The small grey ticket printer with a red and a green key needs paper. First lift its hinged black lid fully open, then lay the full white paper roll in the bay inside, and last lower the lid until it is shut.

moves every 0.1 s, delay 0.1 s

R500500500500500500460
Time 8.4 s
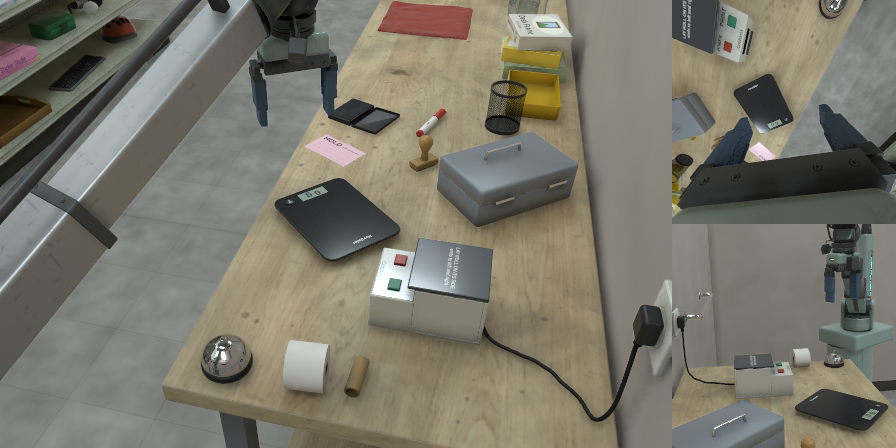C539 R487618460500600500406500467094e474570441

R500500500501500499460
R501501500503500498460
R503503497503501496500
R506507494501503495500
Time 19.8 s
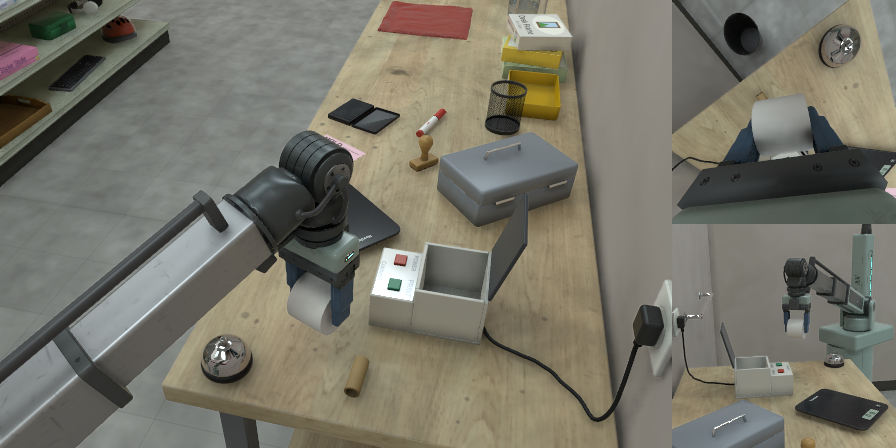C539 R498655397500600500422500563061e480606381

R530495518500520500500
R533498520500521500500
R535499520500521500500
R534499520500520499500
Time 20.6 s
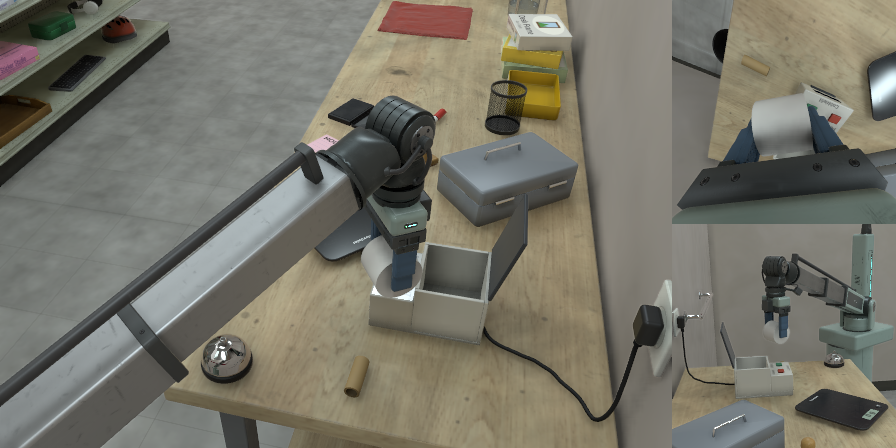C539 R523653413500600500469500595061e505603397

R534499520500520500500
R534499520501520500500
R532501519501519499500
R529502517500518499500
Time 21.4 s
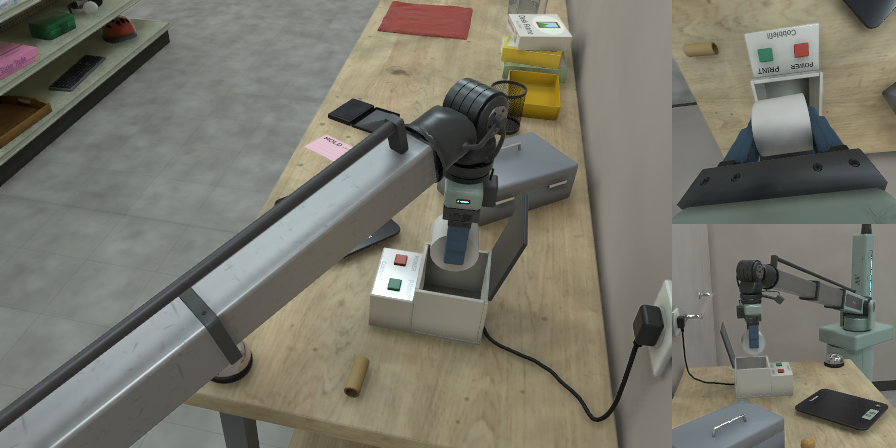C539 R547655427500600500519500598061e529604412

R503501501500503500500
R501500500
hold
R500500500
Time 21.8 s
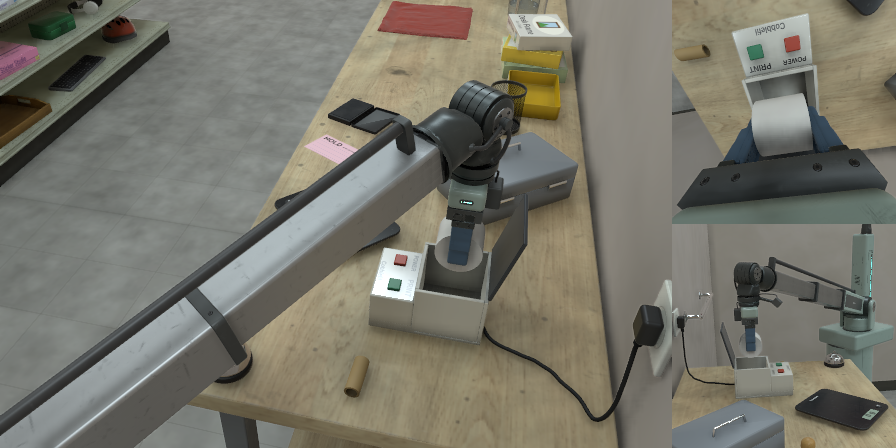C539 R549656428500600500525500597061e530605413

R500501500
R500505500
R500511500
R500521500
R500531500
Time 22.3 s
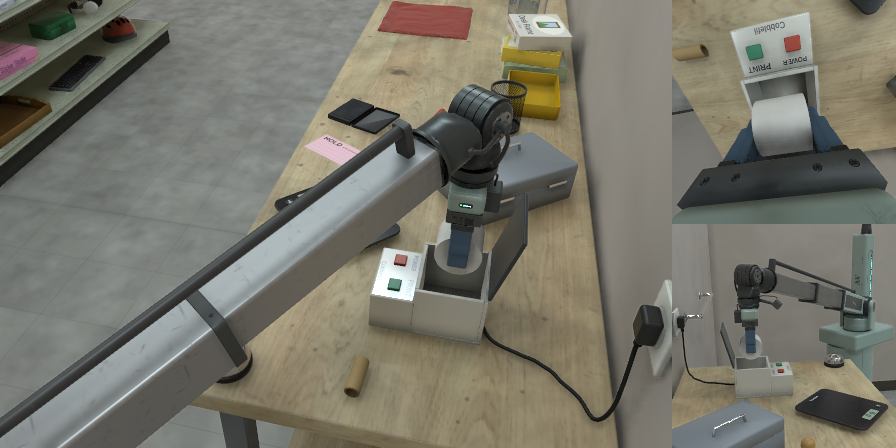C539 R549659428500600500524500597061e530609413

R500537500
R500536500
R500533500
R500529500
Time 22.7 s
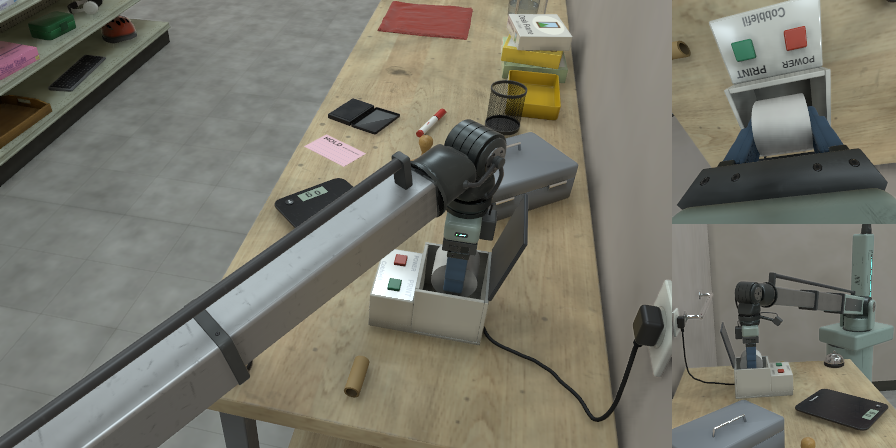C539 R549672428500600500524500597061e530619413

R500524500
R500519500
R500511500
R500508500500500500511
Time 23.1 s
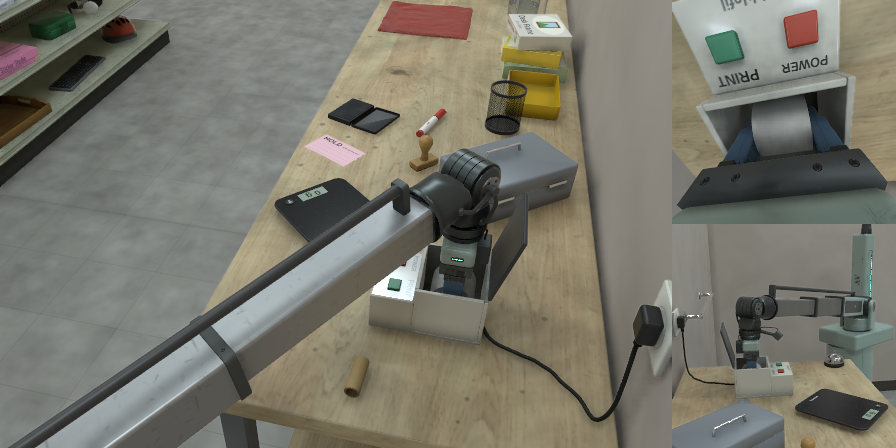C539 R549682428500600500524500597061e530629412

hold
R500501500
hold
hold
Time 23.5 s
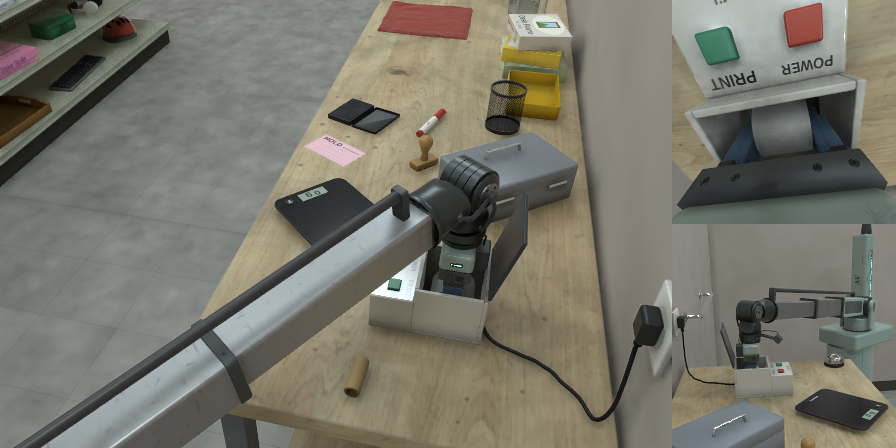C539 R549684428500600500524500597061e530631412

hold
hold
hold
R500494500
R500486500
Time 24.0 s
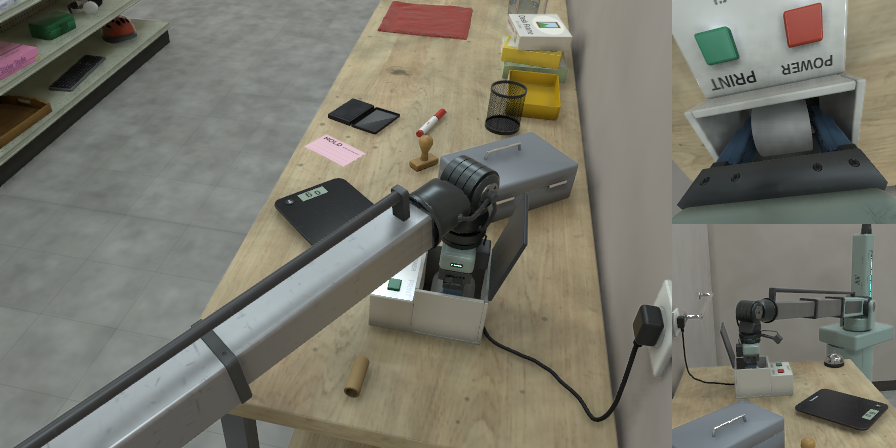C539 R549684428500600500524500597072e530630412

R500475500
R500468500
R500467500500499500500
R500473500500498500500
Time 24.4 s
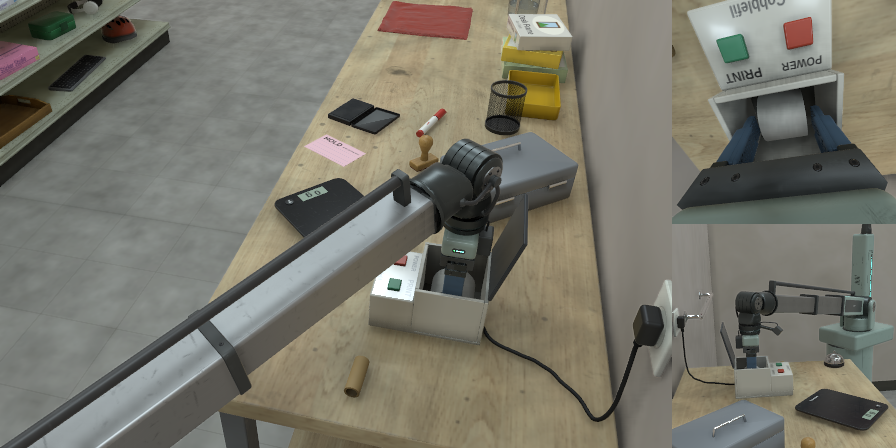C539 R549676428500600500524500597072e530623413

R500479500500494500500
R500481500500490499460
R501481500500486499460
R501477500499483499460
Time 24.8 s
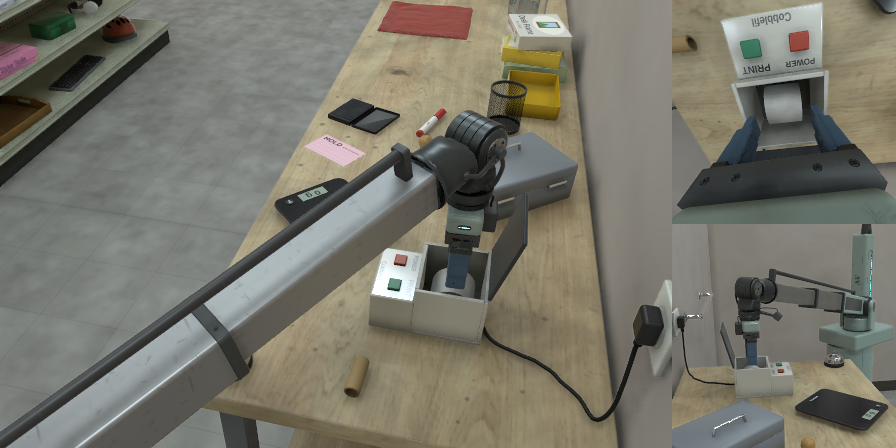C539 R549666428501600500517500599072e530614413

R501474499499481499460
R501474500499480499465
R501475499499480499500
R501474500499480499500
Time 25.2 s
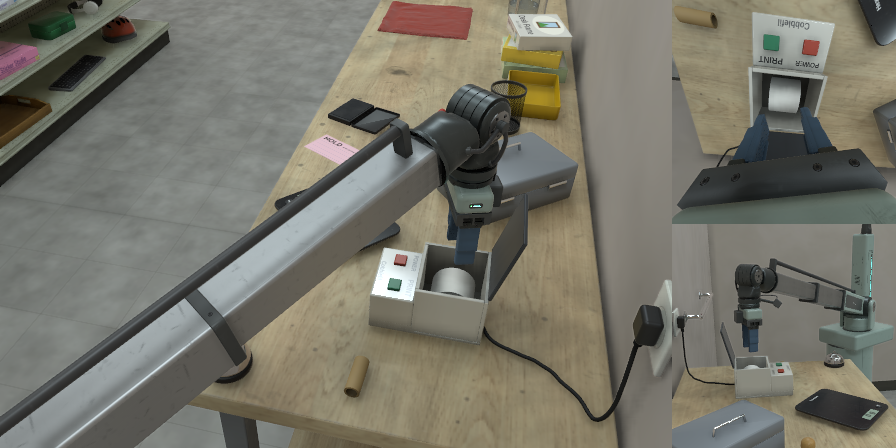C539 R549656428502600499491501600042e530605413

R501474500499481499500
R502474500499481499500
R502474499499480499500
R502475499499480499500
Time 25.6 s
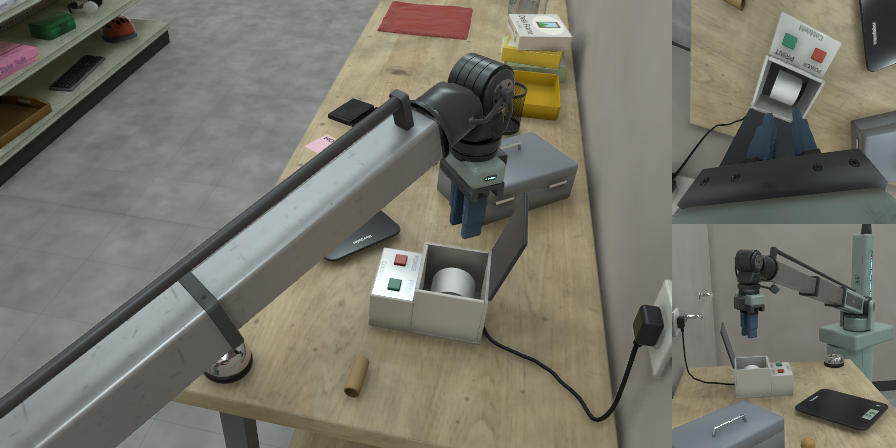C539 R550644428504600499461503592025e529593413

R503477499499481499500
R505480499499481499500
R508483498498481499500
R511486497498481499500
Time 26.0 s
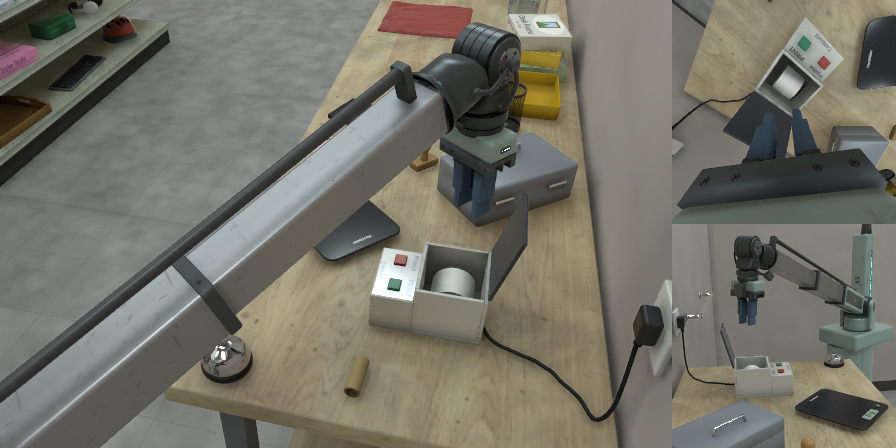C539 R551636428506600499439504579025e530586413

R515490496498480499500
R517494495498480499500
R520498495498480499500
R522500495498481499500
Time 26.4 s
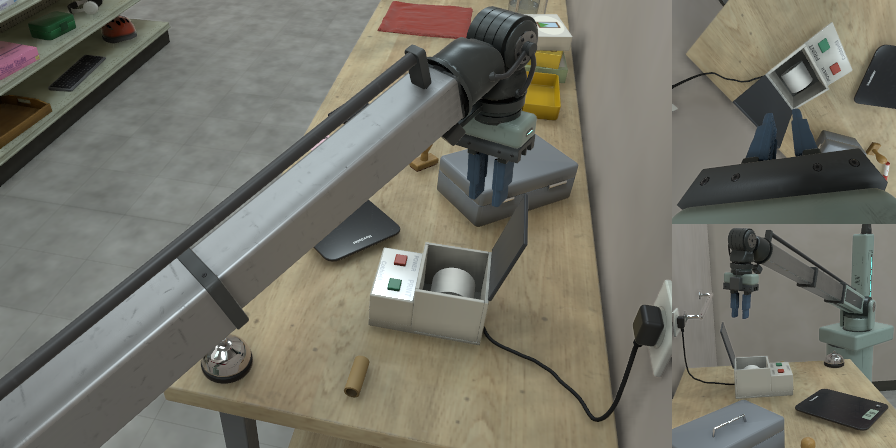C539 R557631426508600498420507560025e534582413

R523502495498482499500
R522503495498482499500
R518503495499486499500
R515502496499489500500
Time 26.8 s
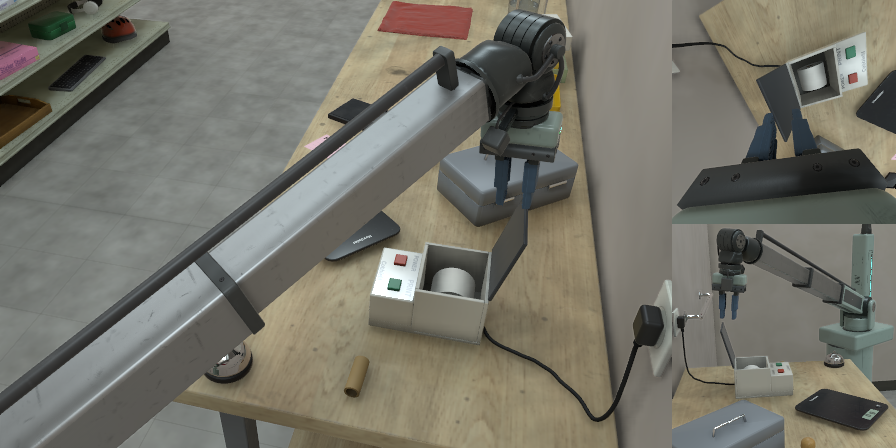C539 R566632424509600497407510536025e542583411

R510501497499492500500
R506501499499495500500
hold
hold
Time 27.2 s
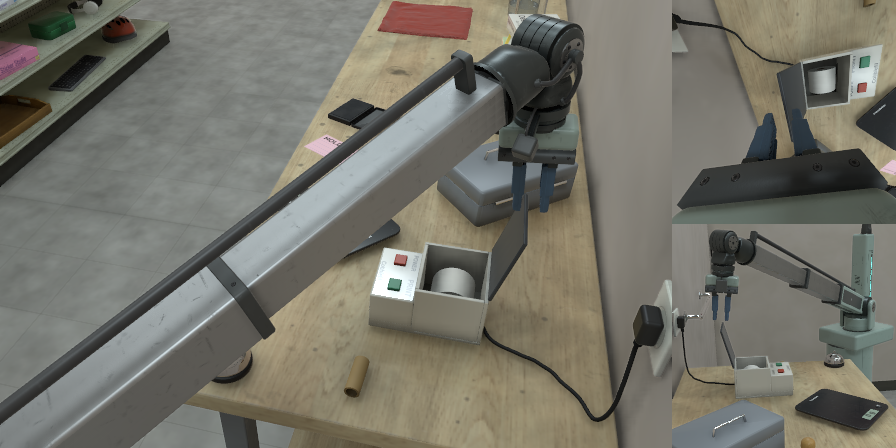C539 R570632423510599497404510524025e546583410

hold
R500500500
R500501500
R499505500
R498510500
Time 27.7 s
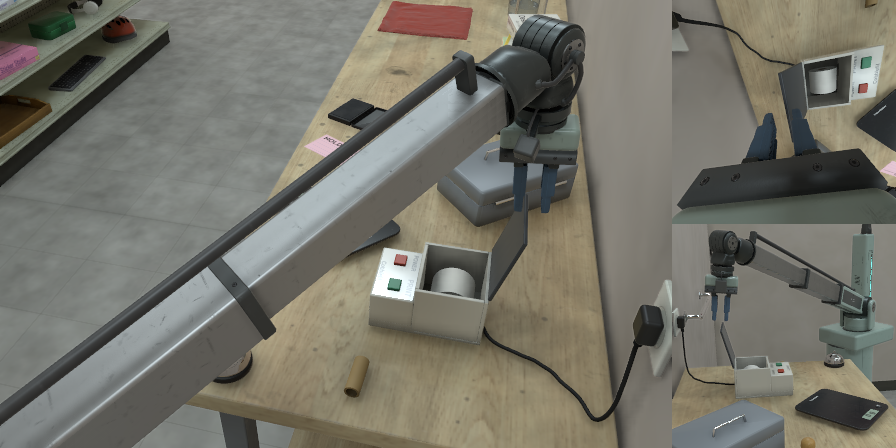C539 R571633423510599497404510524025e546583410

R497516501
R497518501
R493514502500500498500
R488508503499500496500
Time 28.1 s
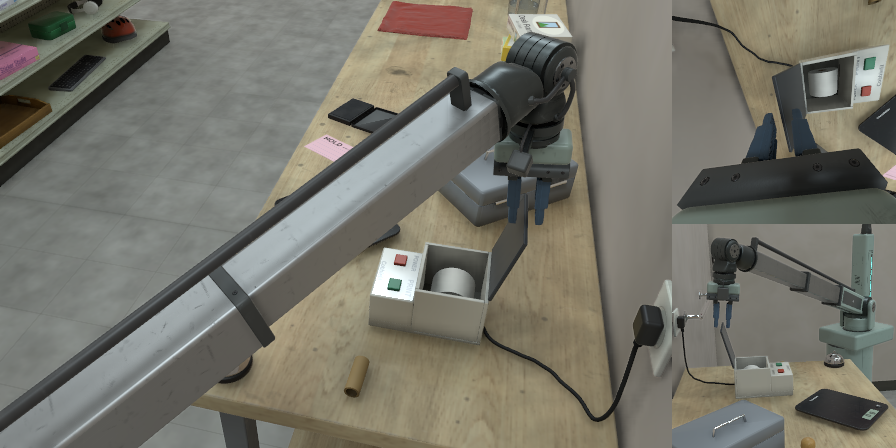C539 R569639423510599497404510524025e545588410

R481502505498500493500
R478501506498500491500
R474503506498500490500
R472506507497500489500
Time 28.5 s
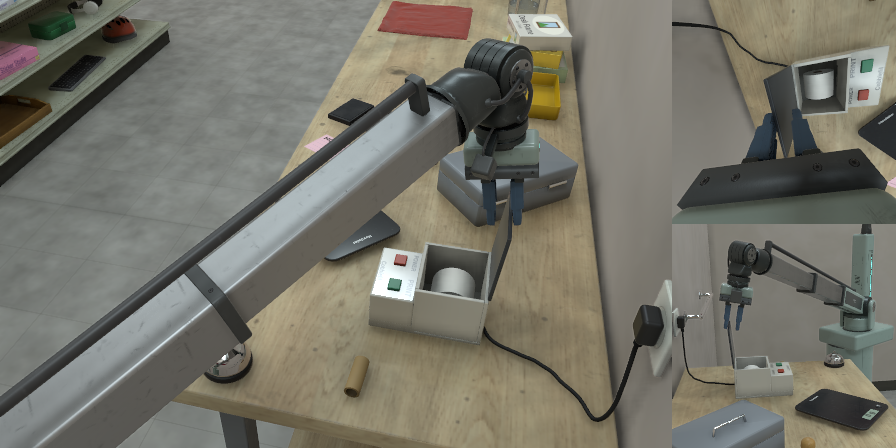C539 R560640425522597495406523524025e529592413

R469510508496500486500
R470513508496500484500
R471518508496500483500
R473520507496500484500
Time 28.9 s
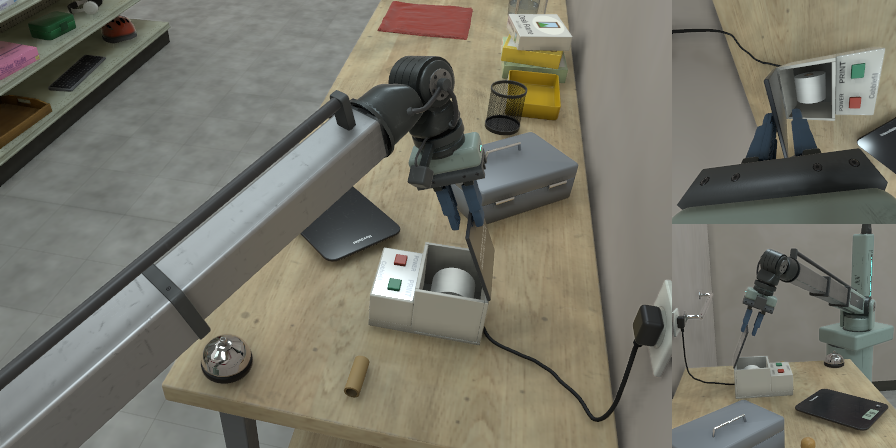C539 R549644428539591490411541522025e512598417

R475525507495500484500
R479528505496500484500
R483530505496500485500
R487528503497500487500
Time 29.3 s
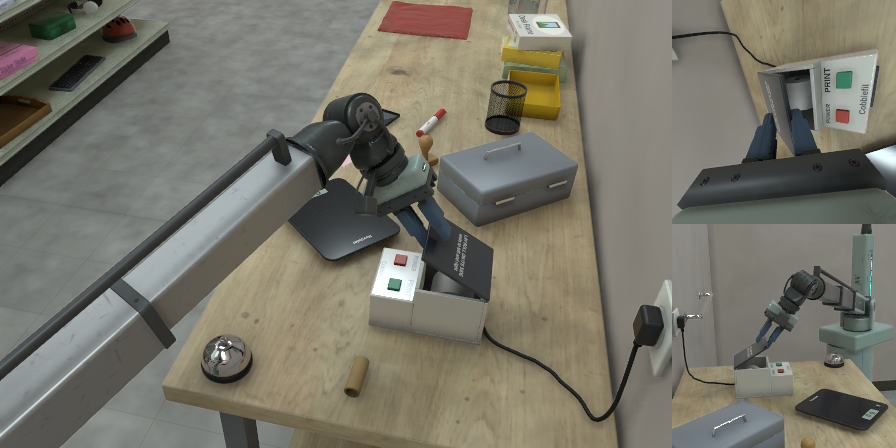C539 R539657431561578485425563519025e488618421

R492524502498500491500
R495521501498500494500
R498516501499500497500
R499515500
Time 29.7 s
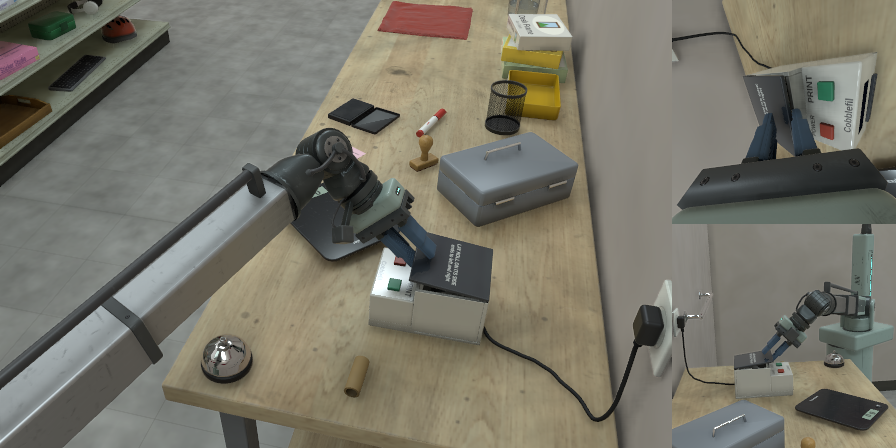C539 R537664431568571483431571517025e482627422

R500514499
R500513500
R500514500
R501517500
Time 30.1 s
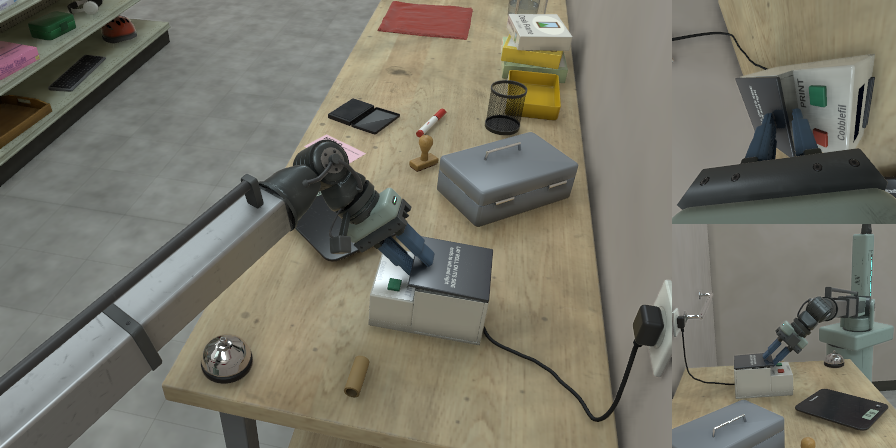C539 R536668431570569483433572517026e481632422

R501518500
hold
hold
R501520500501500505494
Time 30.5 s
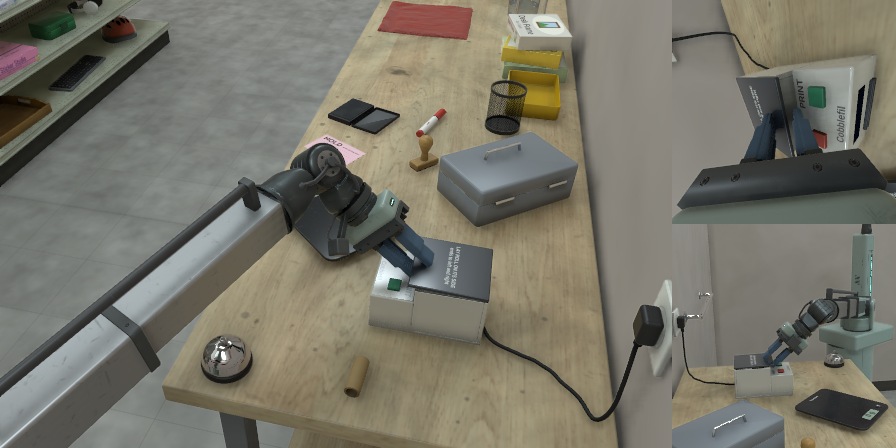C539 R536668431572568482435574517027e480634423

R500523500
R501523500
R501501501500500500510
R500502501500500501504
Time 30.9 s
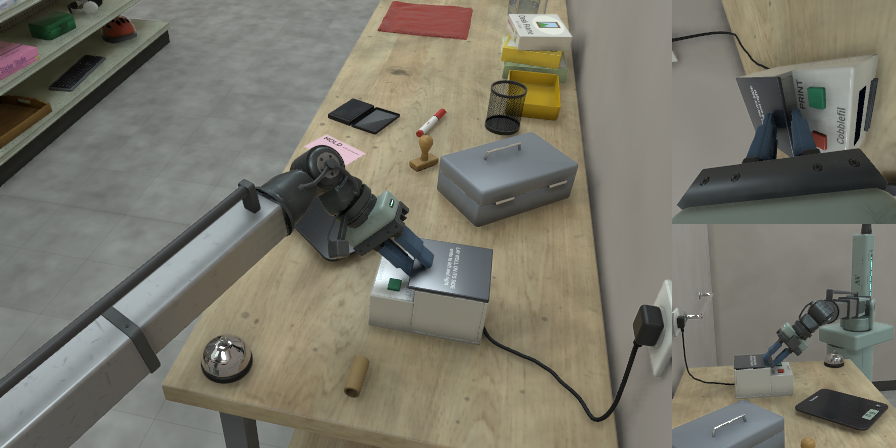C539 R537668431573566482436575516022e479634423

R499503501
hold
hold
R500501500500500501492
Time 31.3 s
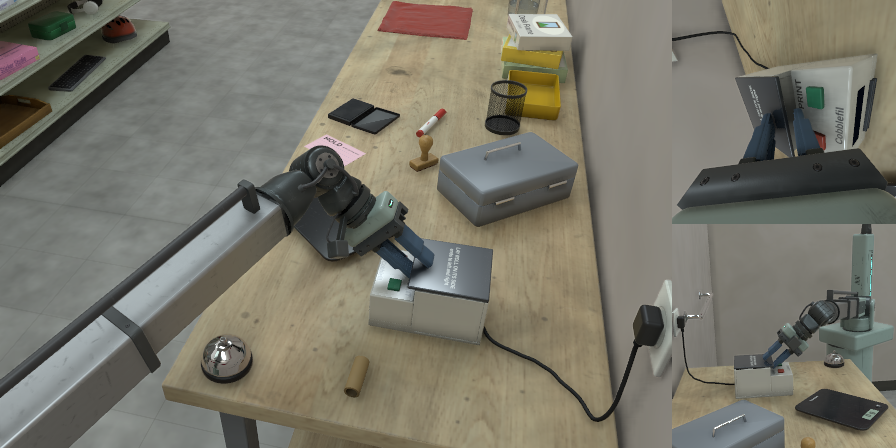C539 R537669431572567482435575516028e479634423

R498499501501500504500
R495499501502500507500
R492496502
R488490503
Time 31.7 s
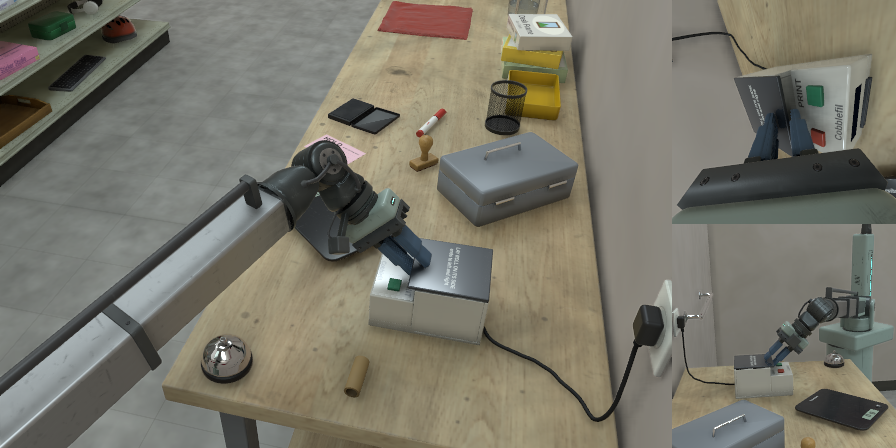C539 R535668431569571483432571517021e480632422

R484482504
R480475505500500501540
R477469506500500501540
R476464506500500500540
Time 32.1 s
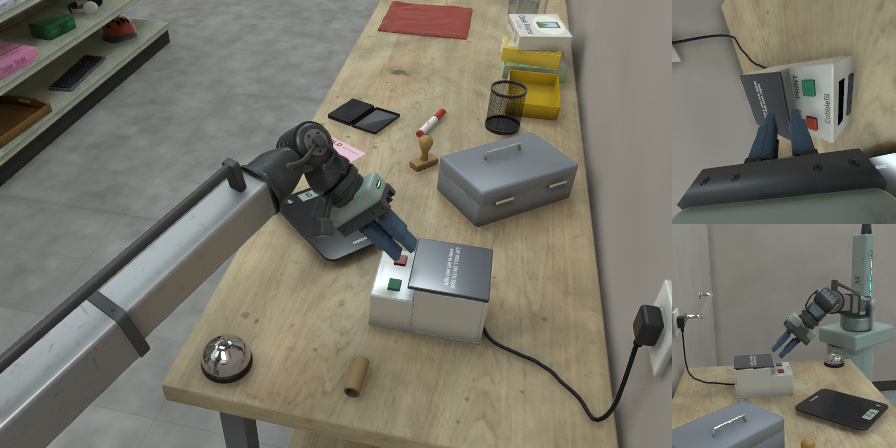C539 R528660433568571483431570517021e475626423

R476461506500500500540
R478461506500500500540
R483469505500500500540
R489478503500500500540
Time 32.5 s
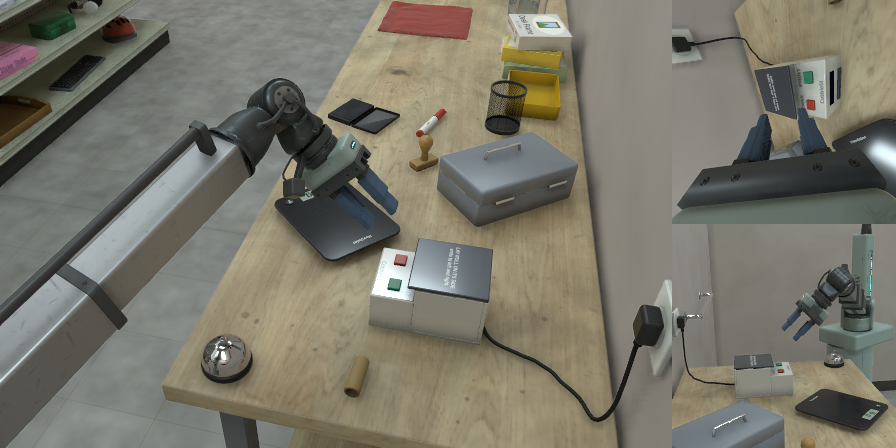C539 R519645436568572483431570517043e467612425

R494490502500500500540
R498497500500500500537
R500500500
hold
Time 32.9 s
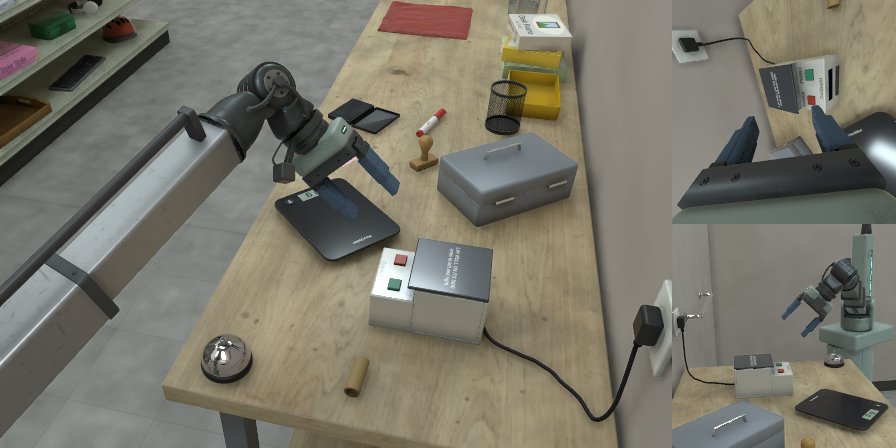C539 R517641436568572483431570517079e464607426

hold
hold
hold
hold
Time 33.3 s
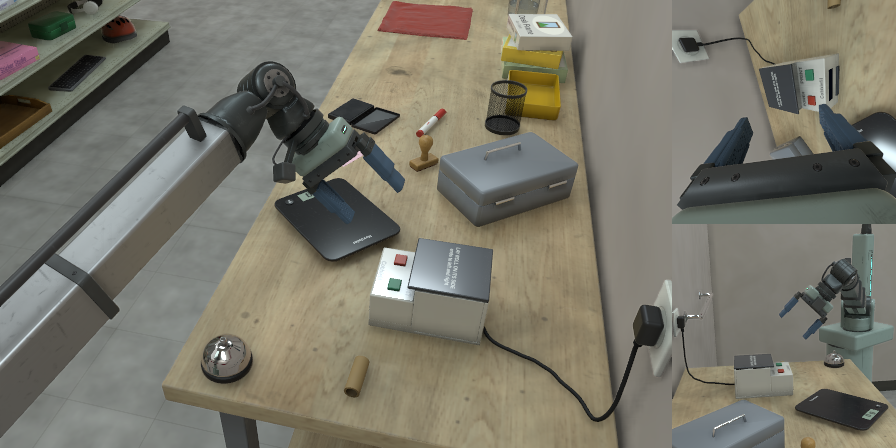C539 R517641436568572483431570517094e464607426

hold
hold
hold
hold
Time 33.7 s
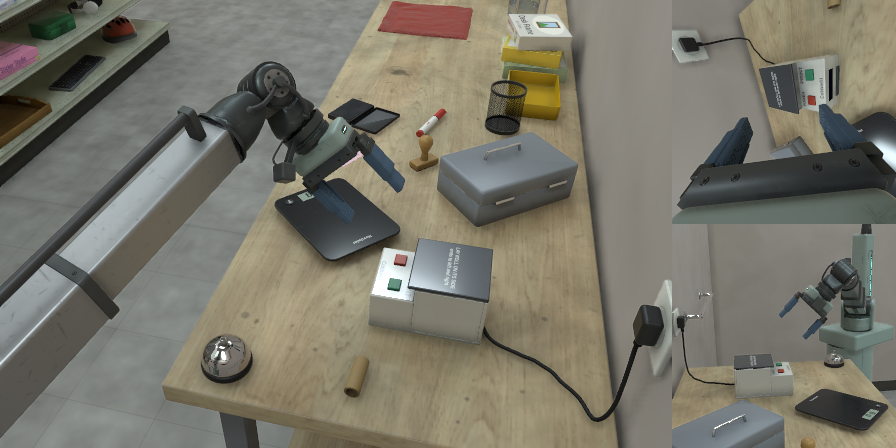C539 R517641436568572483431570517094e464607426

hold
hold
hold
hold
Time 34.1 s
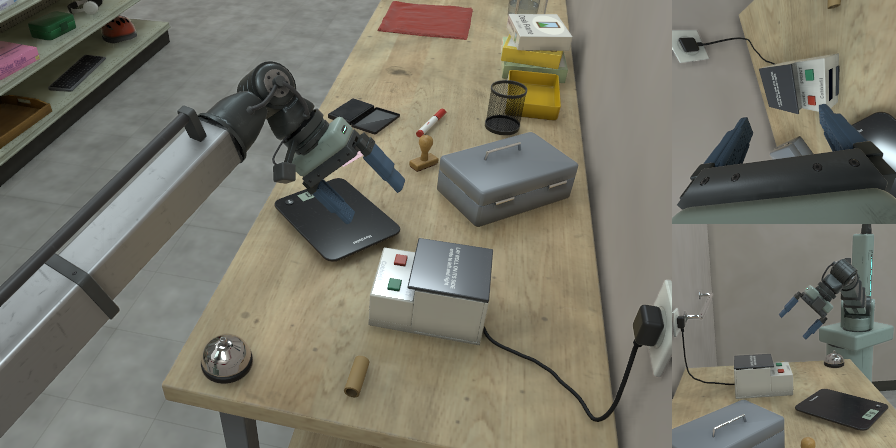C539 R517641436568572483431570517094e464607426

done
